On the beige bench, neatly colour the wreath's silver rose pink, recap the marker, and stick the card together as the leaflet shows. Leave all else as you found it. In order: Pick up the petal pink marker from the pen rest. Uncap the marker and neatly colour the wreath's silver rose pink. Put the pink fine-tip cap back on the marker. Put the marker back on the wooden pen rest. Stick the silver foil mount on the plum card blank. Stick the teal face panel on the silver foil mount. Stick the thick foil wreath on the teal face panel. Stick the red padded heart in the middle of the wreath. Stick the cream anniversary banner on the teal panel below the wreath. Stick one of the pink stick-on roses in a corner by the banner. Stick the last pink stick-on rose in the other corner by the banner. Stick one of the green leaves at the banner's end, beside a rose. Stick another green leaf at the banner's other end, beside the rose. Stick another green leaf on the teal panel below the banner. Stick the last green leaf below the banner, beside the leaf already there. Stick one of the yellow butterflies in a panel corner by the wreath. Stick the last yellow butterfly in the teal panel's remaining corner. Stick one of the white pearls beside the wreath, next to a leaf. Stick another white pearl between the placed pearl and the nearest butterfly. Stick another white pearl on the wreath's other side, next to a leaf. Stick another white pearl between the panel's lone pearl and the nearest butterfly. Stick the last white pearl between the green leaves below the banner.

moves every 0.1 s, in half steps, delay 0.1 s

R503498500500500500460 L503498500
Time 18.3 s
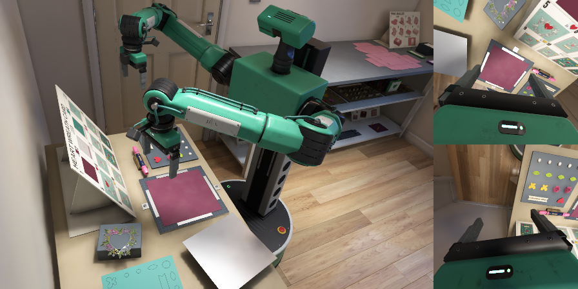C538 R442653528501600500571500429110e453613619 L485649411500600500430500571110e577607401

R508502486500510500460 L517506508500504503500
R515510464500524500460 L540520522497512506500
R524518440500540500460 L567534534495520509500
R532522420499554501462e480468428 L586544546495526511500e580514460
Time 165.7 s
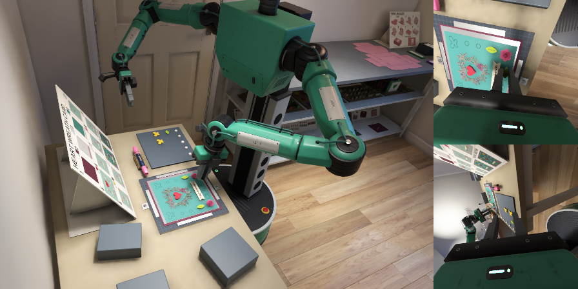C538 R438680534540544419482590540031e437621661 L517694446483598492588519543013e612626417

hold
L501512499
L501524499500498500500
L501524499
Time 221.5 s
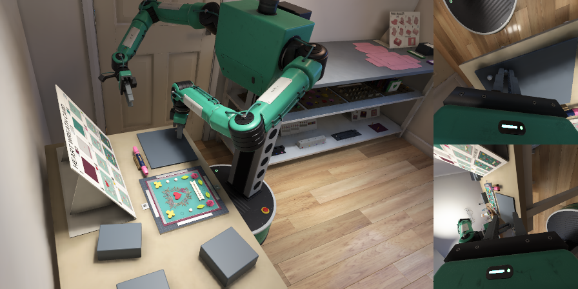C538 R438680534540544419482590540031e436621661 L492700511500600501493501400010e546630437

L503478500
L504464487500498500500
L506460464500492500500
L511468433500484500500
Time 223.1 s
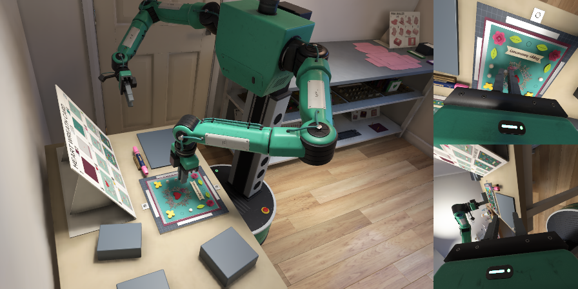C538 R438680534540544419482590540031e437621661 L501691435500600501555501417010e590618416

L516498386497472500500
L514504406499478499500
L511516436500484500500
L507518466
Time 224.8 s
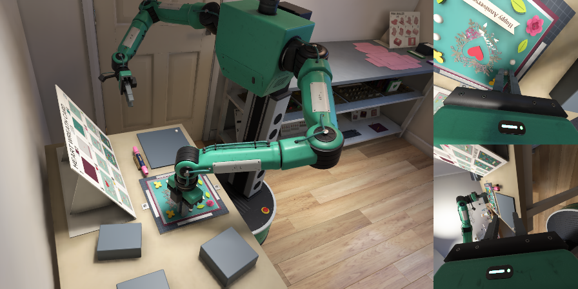C538 R438680534540544419482590540031e437621661 L504699411500600500572500431010e595620416

hold
hold
L503492500
L503480500
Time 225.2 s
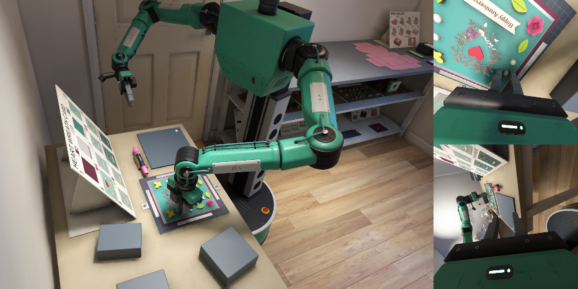C538 R438680534540544419482590540031e437621661 L504699411500600500572500431017e595621416

L501478501
L499488504
L495496509
L490498513
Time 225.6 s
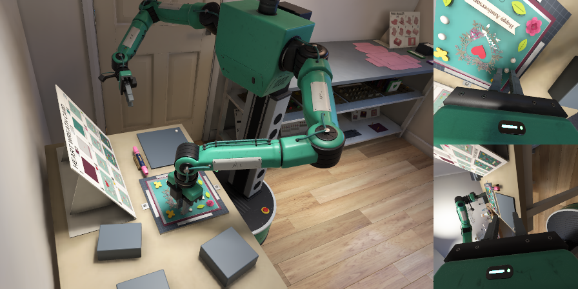C538 R438680534540544419482590540031e437621661 L504696411500600500572501431017e595619416

L492500512
L496504507
L500506503
L501506501
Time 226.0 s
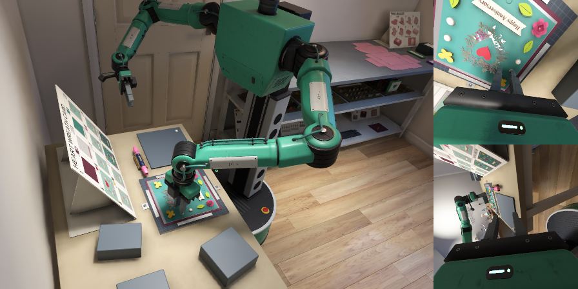C538 R438680534540544419482590540031e437621661 L502696413500600500572500431017e593620416

L501506501
L503506500
L503504500
hold
hold
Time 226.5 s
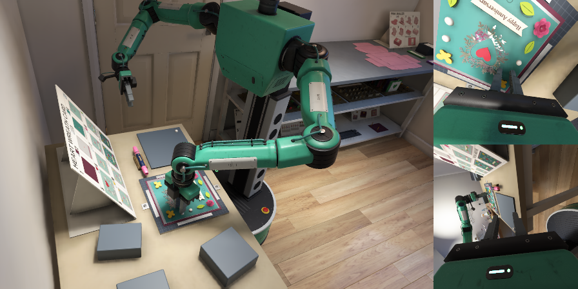C538 R438680534540544419482590540031e437621661 L502698413500600500572500431017e593621416

L503488500e496490499
L503474506500502500500e497482497
L498468534500508500500
L494474568500516500500
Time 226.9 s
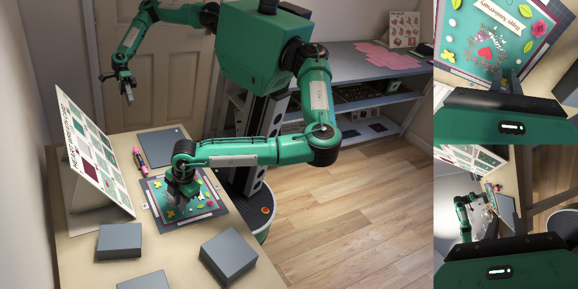C538 R438680534540544419482590540031e437621661 L502694414500600500571500430017e593618416

L489482597500522500500
L486492614500526500500
L487498622500528500500
L485498624501528501500e449504510
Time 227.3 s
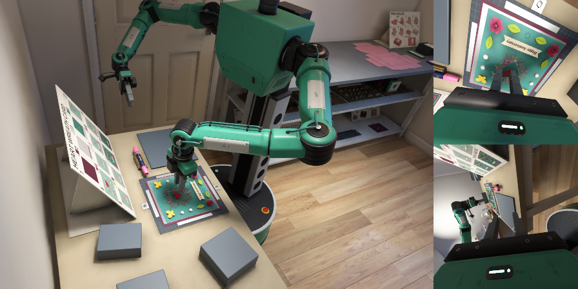C538 R438680534540544419482590540031e437621661 L499692436500600500558500418017e589618416

L485498624501528501500
L487496619500528500500
L487496622501530499500
L487498622501528499500
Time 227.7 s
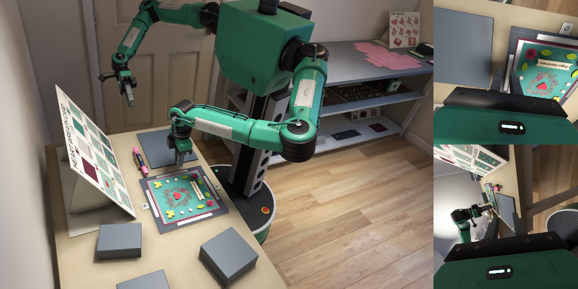C538 R438680534540544419482590540031e437621661 L495691464500600500539500408017e577620419

L488498621500528500500
L488498621501528501500e418506538
L487498622501528501500e414506545
L487496619500528500500e415514552
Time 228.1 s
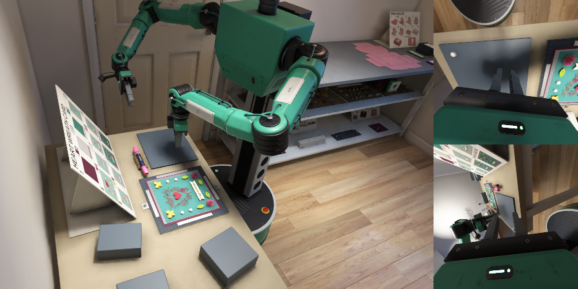C538 R438680534540544419482590540031e437621661 L491691490500600500518500402017e560622426

L487498619500528500500e415512558
L486500614501526501500e421510560
L491506588501520501500e442512550
L496512557500514500500e463514536
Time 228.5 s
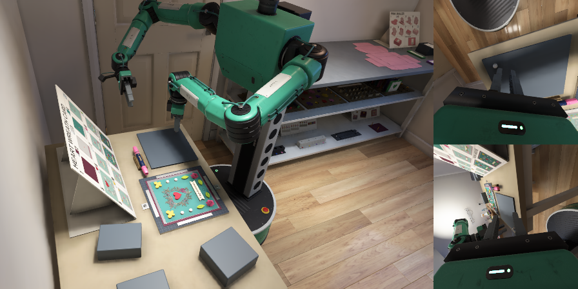C538 R438680534540544419482590540031e436621661 L488691516500600500498500400017e542624438

L499510527e482510519
L502502507501502501500e497508506
Le503506500
hold
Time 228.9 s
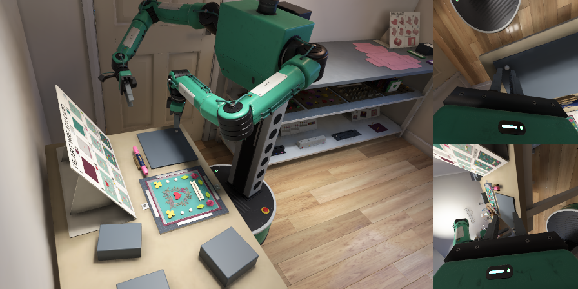C538 R438680534540544419482590540031e436621661 L487693521500600500493500400017e537626444

L503500500500500500505
L500512497
L500524494
L501528496
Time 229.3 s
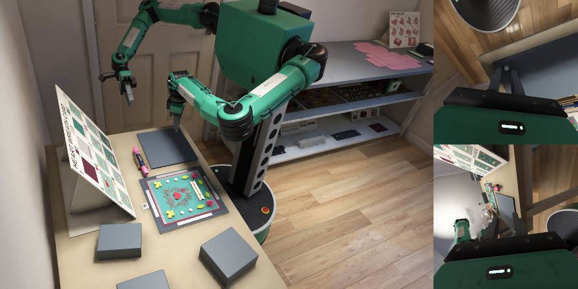C538 R438680534540544419482590540031e436621661 L487695521500600500493500400022e537627444

L503524497
L503514500
hold
L503498500
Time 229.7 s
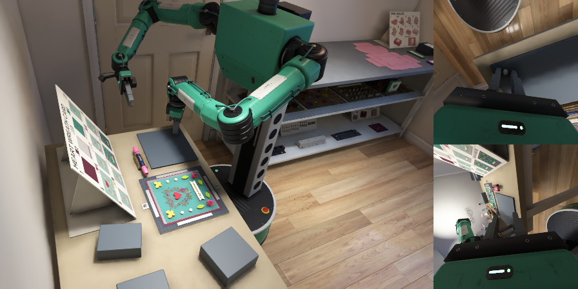C538 R438680534540544419482590540031e436621661 L487700520500600500493500400022e538630444

hold
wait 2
L503498500500500500487
hold
hold
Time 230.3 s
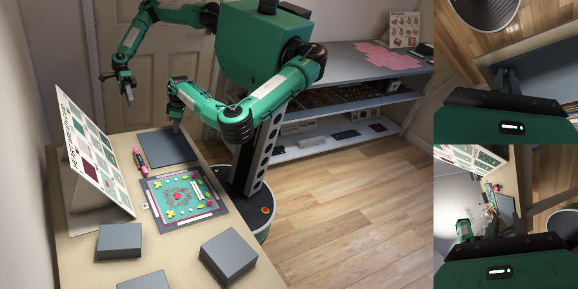C538 R438680534540544419482590540031e436621661 L487700520500600500493500400011e538630444

hold
L503490500500500500497
L501478501
L507466490499492501500
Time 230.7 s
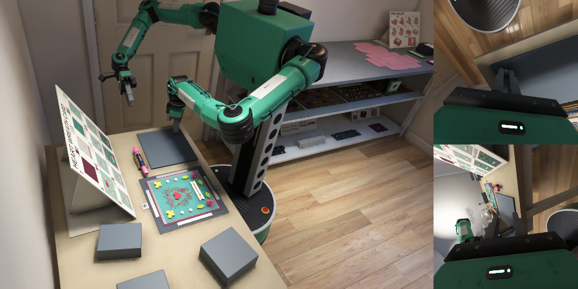C538 R438680534540544419482590540031e436621661 L487698520500600500493500400010e538629444

L516460468500476503500
L528466438500456503500
L540484411500434506500
L546496395499422507500
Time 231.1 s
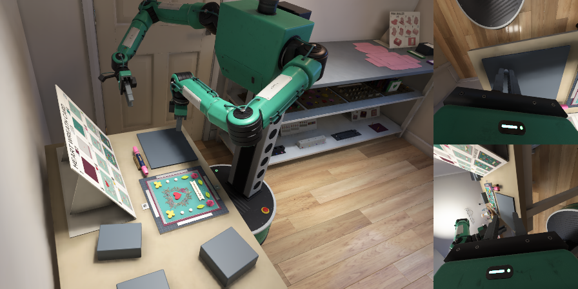C538 R438680534540544419482590540031e436621661 L491691510498600499518500402010e544626437

L548498391499420507500
L548498391500420508500
L546498392503418508500
L546498392503418508500
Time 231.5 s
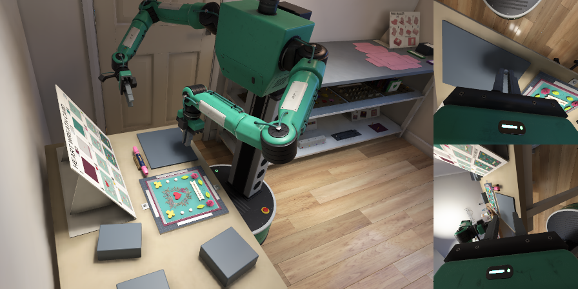C538 R438680534540544419482590540031e437621661 L501691486492600497572503431010e567627424

L548498394503420508500
L548498391505420510500e613492480
L548498391506420511500e611490487
L546498392506422511500e607492494
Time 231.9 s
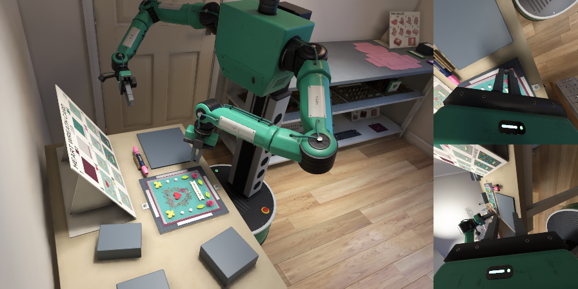C538 R438680534540544419482590540031e437621661 L511691462488599494598511486010e594627418

L545498394507422513500e600492501
L537504414507436510500
L526516440504458507500
L515518470502478504500
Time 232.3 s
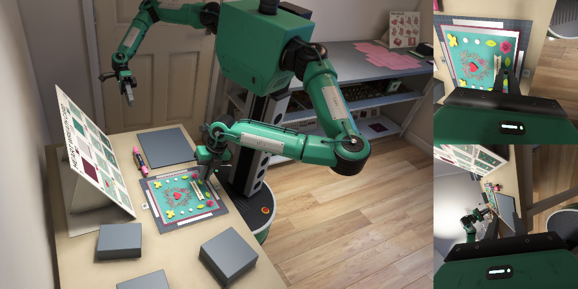C538 R438680534540544419482590540031e437621661 L520692441483598492591518538010e615625417

L505508489
L501500499500498500500
hold
hold
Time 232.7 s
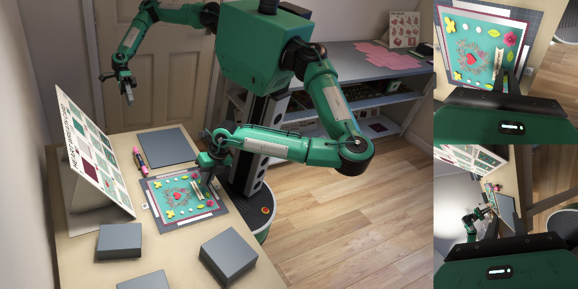C538 R438680534540544419482590540031e436621661 L521694438483598492588519544010e619626418

L503514503
L502526504
L502524504
L501516501
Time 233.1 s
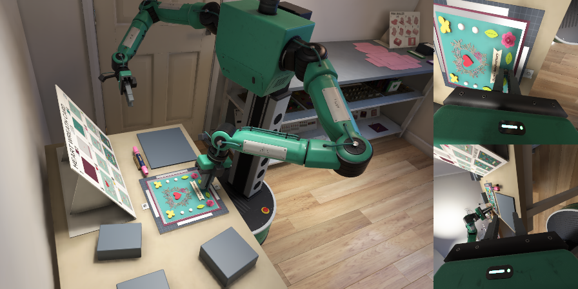C538 R438680534540544419482590540031e436621661 L521697439483598492588519544010e618627418

L501508501
hold
hold
L501502501500500500505
hold
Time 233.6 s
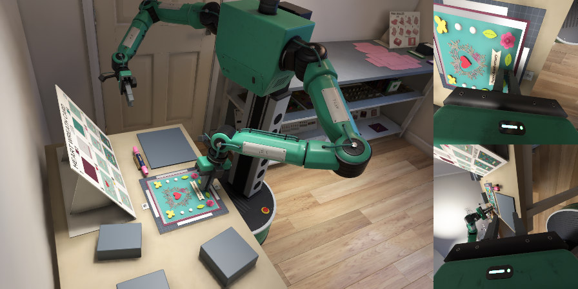C538 R438680534540544419482590540031e436621661 L521699439483598492588519544010e618628419

hold
hold
hold
hold
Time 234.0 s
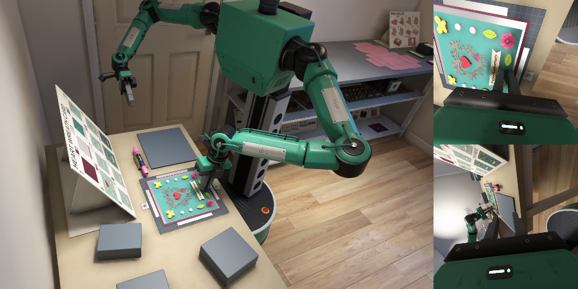C538 R438680534540544419482590540031e436621661 L521699439483598492588519544012e618628419

hold
hold
L503492500
L504482501
L507480504501500496500
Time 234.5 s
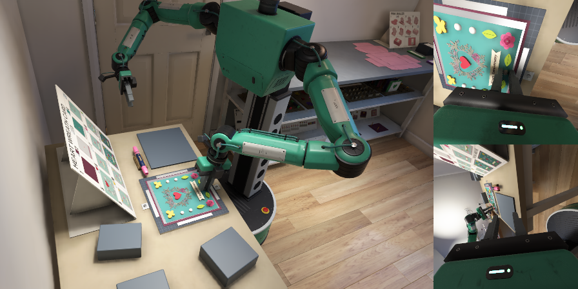C538 R438680534540544419482590540031e436621661 L521699439483598492588519544015e618628419

L509488503505500491500
L509496503508500486500
L511498505511500477500
L511500505509500478500
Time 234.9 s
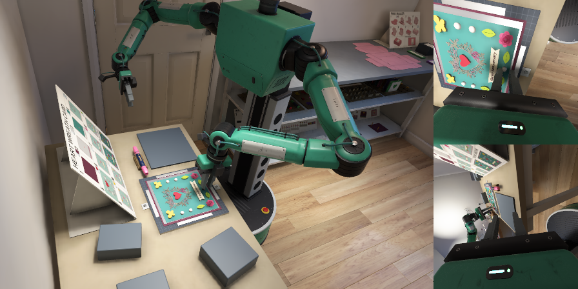C538 R438680534540544419482590540031e436621661 L522696440489599495589512545015e617627418

L507504504505500489500
L506506503
L504508501501500499500
L503508500
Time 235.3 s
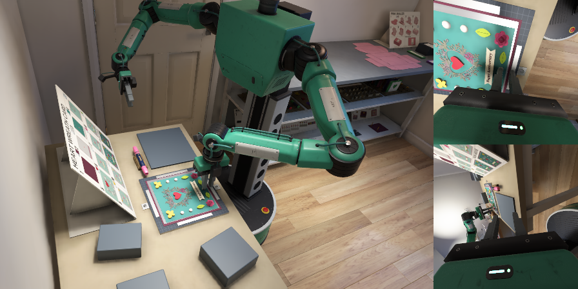C538 R438680534540544419482590540031e436621661 L523697440499600500589501545015e613627418

L500506500
L501504501
hold
hold
L503498500
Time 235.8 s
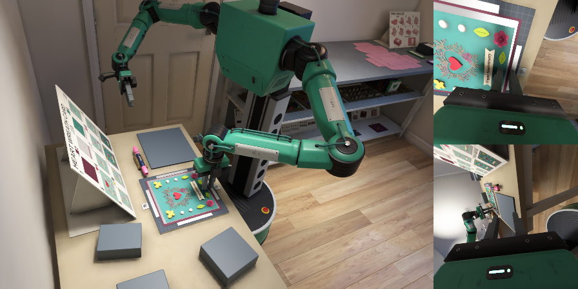C538 R438680534540544419482590540031e436621661 L523698440500600500589500545015e612628418

L503490500
L501476501
L501466501
L503476500
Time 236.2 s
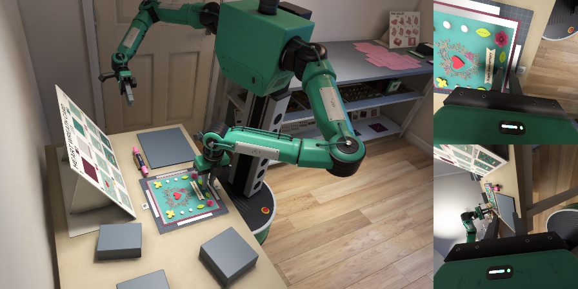C538 R438680534540544419482590540031e436621661 L523695440500600500589500545015e613627418

hold
hold
R503498500500500500505 L514478485500500500540
L533460468500500500540e535470498
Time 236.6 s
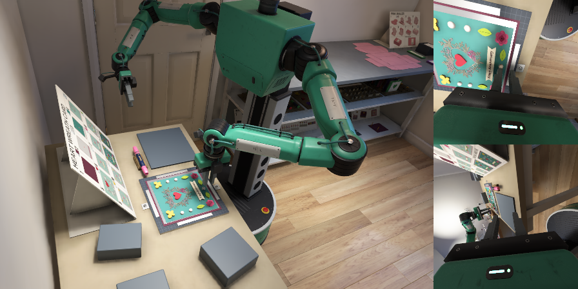C538 R438680534540544419482590540031e437621661 L524692440500600501589500545015e613626417

L558458442500500500540e565460501
L574468424500500500521
L569476430
L549484448
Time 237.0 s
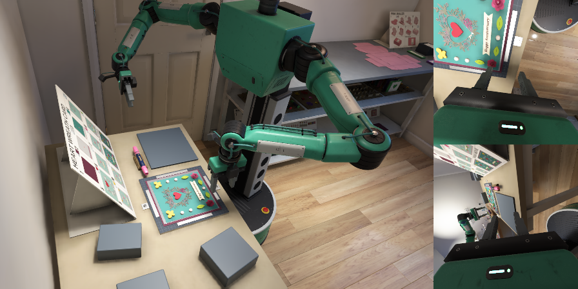C538 R438680534540544419482590540036e437621661 L536684427500600500589500545060e627618418

L527490471
hold
hold
hold
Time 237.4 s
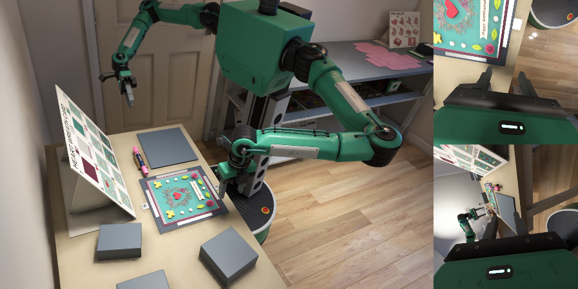C538 R438680534540544419482590540036e437621661 L541683421500600501589500545060e634616420

R501498501
hold
hold
hold
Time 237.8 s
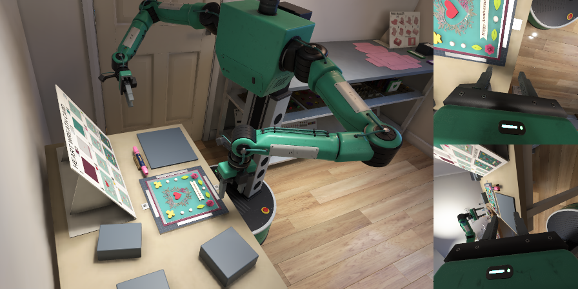C538 R438680534540544419482590540036e436621661 L541683421500600500589500545060e634616420

hold
hold
hold
hold
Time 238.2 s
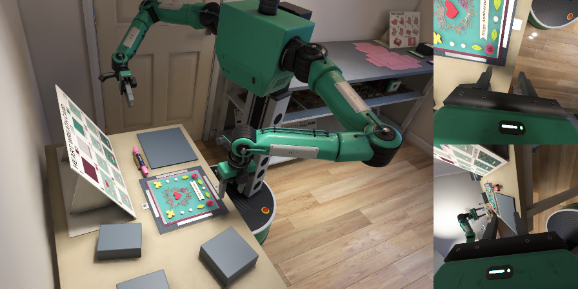C538 R438680534540544419482590540036e436621661 L541683421500600500589500545060e634616420

done
